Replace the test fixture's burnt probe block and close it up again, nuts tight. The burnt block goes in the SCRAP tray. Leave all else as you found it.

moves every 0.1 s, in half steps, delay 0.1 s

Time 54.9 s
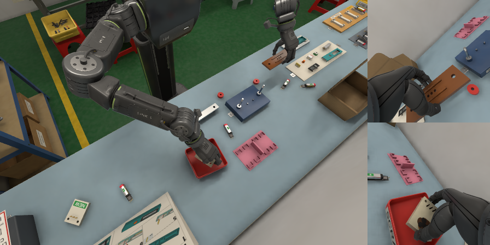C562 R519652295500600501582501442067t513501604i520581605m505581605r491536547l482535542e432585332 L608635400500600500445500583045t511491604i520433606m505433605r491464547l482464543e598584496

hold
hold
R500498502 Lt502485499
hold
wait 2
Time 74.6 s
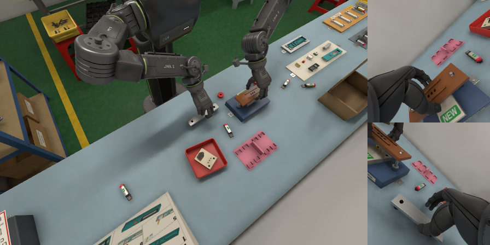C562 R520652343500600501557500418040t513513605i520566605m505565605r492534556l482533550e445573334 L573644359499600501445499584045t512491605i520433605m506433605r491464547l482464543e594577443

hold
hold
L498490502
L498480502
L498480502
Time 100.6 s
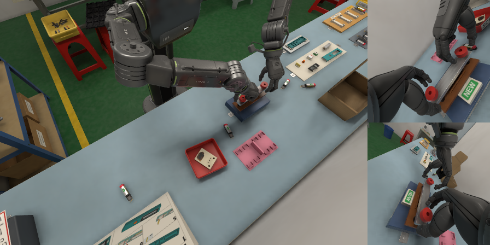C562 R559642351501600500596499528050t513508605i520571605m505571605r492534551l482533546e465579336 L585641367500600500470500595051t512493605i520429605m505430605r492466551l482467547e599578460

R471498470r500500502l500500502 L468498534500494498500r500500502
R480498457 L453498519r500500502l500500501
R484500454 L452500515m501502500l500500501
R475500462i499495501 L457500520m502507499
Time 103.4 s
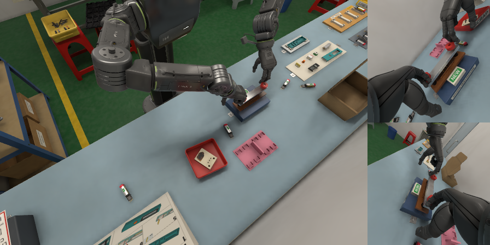C562 R547641348501600500595499530048t513506605i520568606m504566605r492534555l482532550e453579333 L582641380500600499467501595049t512493605i521430605m505434604r492466556l482467550e600579472

R529504530m502508501 L531502473i499495500m500495501
R536504513m501510501 L515502464i500493500m501495500
R536502486i500501500m500509501 L487502462i500492500m501497500
R533500462m499506500 L459500464i501492500
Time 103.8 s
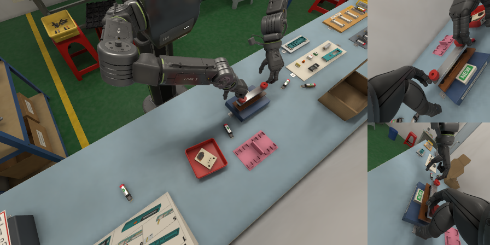C562 R550642354500600500595500531052t513507605i520571606m507571605r492534555l482532550e458577334 L589642378500600499467501594050t512493605i519432605m505429605r492466556l482467550e600579470

R523498446 L438498471i502494500
R511498438m498499500 L430498479
R493498448m499497500 L438498497i502504501
R477498460i498495500m500496500e482510494 L450498515i501505501m502506500
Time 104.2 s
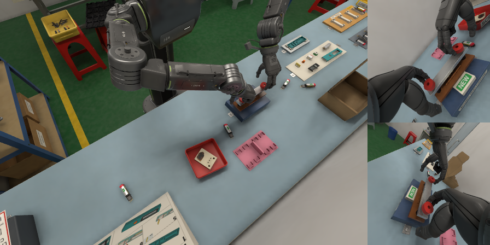C562 R555642347500600500595500531058t513507605i521577605m506577605r492534555l482532550e461581334 L583642372501600500466500594058t512493605i520422605m504422605r492466556l482467550e600578463

R465498479i499492500m500496500e474500493 L468498532i500504500m501510500
R458498497i499491500e468492495 L487498542m500511500
R459498519i500491500 L511500543m499512499
R463498539i501493500 L531500538i500501500m498510499
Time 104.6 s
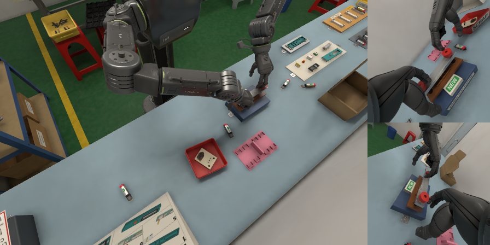C562 R551642342500600500595500530054t513506605i519574605m505573606r492534555l482532550e457582333 L577642375501600499467501594055t512493605i520427605m507424606r492466556l482467550e600578464

R475500555 L550500530e503504540
R486500558i501502501 L559502518
R504502554i501504501 L555502500m498498500
R517504548i500504500m502507500 L544500486m499496501
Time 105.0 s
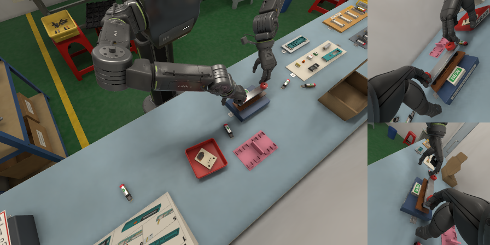C562 R547642348501600500595499530048t513506605i520568605m504566605r492534555l482532550e453579333 L583642380500600499467501595048t512493605i521430605m505434604r492466556l482467550e600579472

R529504530m502509501 L529500475i499495500m500495501
R536504513m501510501 L513502464i499493500m501496501
R536502486m500509501 L486502462i500492500m501497500
R531500464m500506500 L463500463i501491500
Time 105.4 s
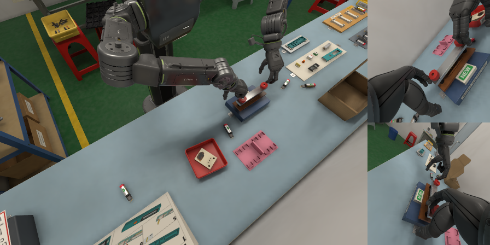C562 R550642354500600500595500531052t513507605i520572605m506571605r492534555l482532550e458578334 L589642378500600500467501594049t512493605i519433605m505429606r492466556l482467550e600579470

R519498465m499504500 L459498472
R507498476m498500500
Rm498497500 Li502503500
Rm499495500 Li502504500
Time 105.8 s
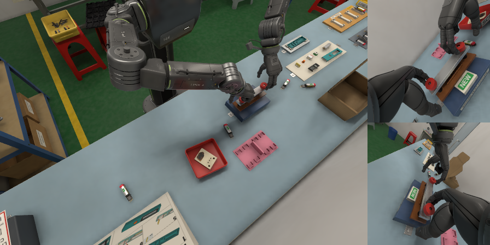C562 R555642350500600500595500531057t513507605i521574605m506578605r492534555l482532550e461581334 L585642373500600500466500594056t512493605i519422605m505427605r492466556l482467550e600578465

Ri499496500m500494500 Li502505500m501503500
Rm500494500 Li501507500
Ri499496500m500494499 Li500507500m501504500
Ri498495500m500494499 Li500508500m501504499
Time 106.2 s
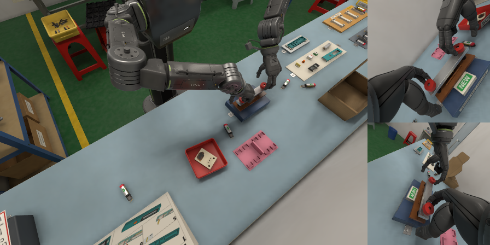C562 R555642349500600500595500531056t513506605i521574605m505576606r492534555l482532550e461581334 L584642372500600500466501594057t512493605i521423605m505426606r492466556l482467550e600578464

Rm500493499 Li500508500m501505499
Li500509500
Ri498494501 Li499510501
R495498497m500493500 L486498503m500505500
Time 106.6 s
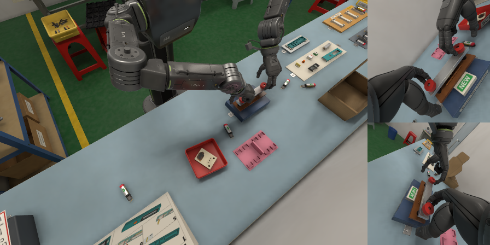C562 R555642349500600500595500531055t513506605i520574605m505574605r492534555l482532550e461581334 L585642372500600500466501594056t512493605i521424605m506426605r492466556l482467550e600578464

R498498480i498494500m500492499 L471498500i499511501m500506500
R498498462i498493500e502512498 L455498500e493490477
R489498457 L448498507i499512500e497494484
R475498462i499490500m500498500 L455498520i499509499m501511499e497494497
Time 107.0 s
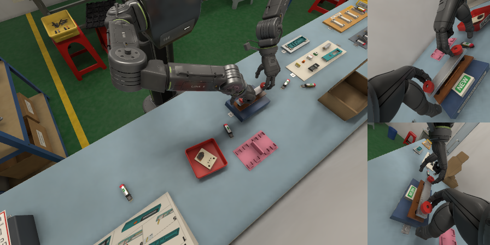C562 R556642347500600500595500531053t513506605i520576605m505569605r492534555l482532550e461581334 L582642372500600499467501594055t512493605i521428606m505422606r492466556l482467550e599578463

R463498480m500504501 L470500533i499499500m500514499
R458498497i500490500m500505501 L489500541i500493500m499514498
R459498519 L511498543
R467498536i501501500 L533500538i500495500
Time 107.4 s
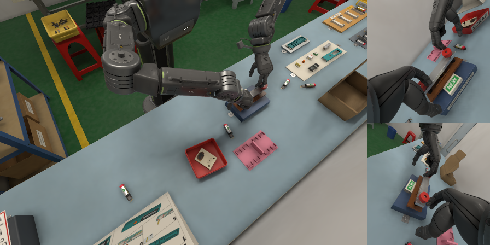C562 R551642342500600500595500531049t513506605i518567605m505570605r492534555l482532550e457582333 L577642375501600499467501595049t512493605i519433606m507431605r492466556l482467550e599577465

R476500550i501506500 L549500526i500498500m499500500
R486502556i501506500 L554500515m499495501
R500502555i501504500e516480507 L549500499m499493501
R517502548m502506501 L543498489m500494501
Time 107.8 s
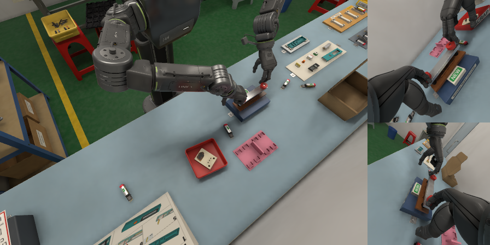C562 R547642348501600500595500530049t513507605i519570606m503567605r492534555l482532550e453579333 L583642380500600500467501595048t512493605i520431606m505434604r492466556l482467550e600579472

R529504530m502508501 L530486485i500494500
R538504512m502509501 L515472482i500493500
R536502486m501510501 L497472470m500499500
R533500462 L484478456t500498500i500502500m500503500e491478451
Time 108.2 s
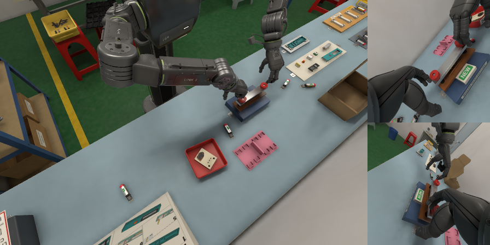C562 R550642354500600500595500531051t513507605i520572606m506570605r492534555l482532550e458578334 L589640379500600500467500594052t512493605i520428606m505429605r492466556l482467550e600579472

R523498446 L480492445t500495500i500504500m500505500
R513498438m498499500 L479504443
R496500446m497496500 L483518459t500496500i500504500m500503500
R480498457m498496500 L489528476t500499500i500501500m500501500
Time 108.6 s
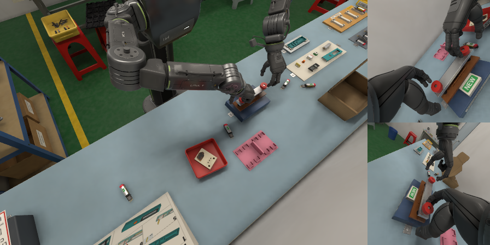C562 R555642348500600500595500531058t513507605i522577605m507578606r492534555l482532550e461582334 L587638371500600500467500594045t512489605i520430606m505433605r492466556l482467550e599576463

R466498477i497491500m499496500 L492524492t501493499i500504499m500504499r500500499l500500499
R458498495i498489500e468492495 Lt500500499i500501500m500501500r500501500l500500501
R457498518i500489500 Lt500493499i500504499m500504499r500500499l500499500
R461498537i501491500 Lt500502500i500501500m500498500r500500501l500500501
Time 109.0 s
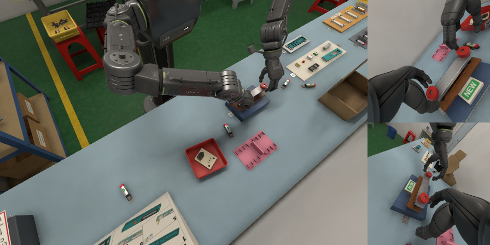C562 R552642342500600500595500531055t513506605i518575605m505573606r492534555l482532550e457583333 L585642367500600500467500594038t513485604i520434605m505436605r492466555l482467549e599577460

R471500555
R482500565 Lm500498501
R500500557i502502501
R515500548i501505500
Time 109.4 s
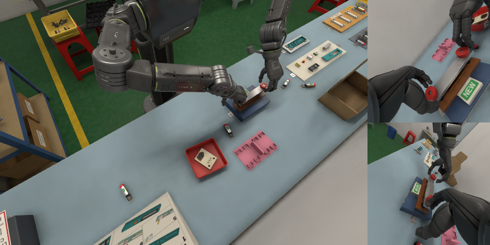C562 R547642348501600500595499530048t513506605i519566605m503568605r492534555l482532550e453579333 L585642367500600500467500594039t513486604i520435605m505434605r492466556l482467550e599577460

R519486531i501505500m502507501
R519474514m502510501
R528472498m501507500
R541480489t500503500i500497500m500498500e539502508
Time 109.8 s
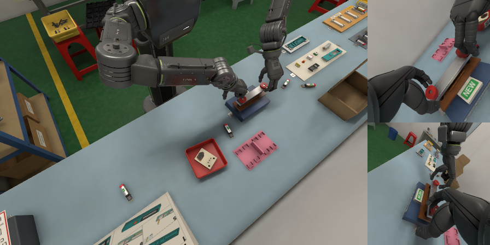C562 R549640354500600500595500531052t513507605i520572605m506571605r492534555l482532550e456577334 L585642368500600500467500594040t513487604i520435605m505434605r492466556l482467550e599577460

R552494484t500505500i500495500e549510510
R554504484i500495500m499495500
R541518489t500504500m499495500
R521528493t500504499i500498500m499497499
